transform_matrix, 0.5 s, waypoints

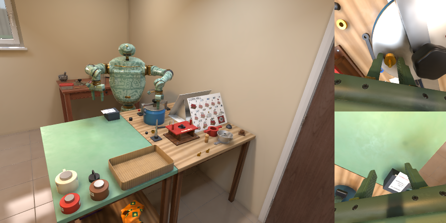R 658 -218 252, 0 0 -100, -35 -94 0, 62. L 612 272 164, 0 1 -100, -98 20 0, 31. Base. Camera 2146 56 782, -90 18 -39, 17 98 6
right matrix: 0.935 -0.354 -0.002 0.658 -0.354 -0.935 0.004 -0.218 -0.004 -0.003 -1.000 0.252; gripper: 0.062
left matrix: -0.203 -0.979 -0.003 0.612 -0.979 0.203 0.007 0.272 -0.006 0.005 -1.000 0.164; gripper: 0.031
base: 0.000 0.000 0.000

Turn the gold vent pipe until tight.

right matrix: 0.935 -0.354 -0.002 0.658 -0.354 -0.935 0.005 -0.219 -0.004 -0.003 -1.000 0.252
left matrix: -0.193 -0.981 -0.003 0.613 -0.981 0.193 0.007 0.272 -0.006 0.004 -1.000 0.164; gripper: 0.001
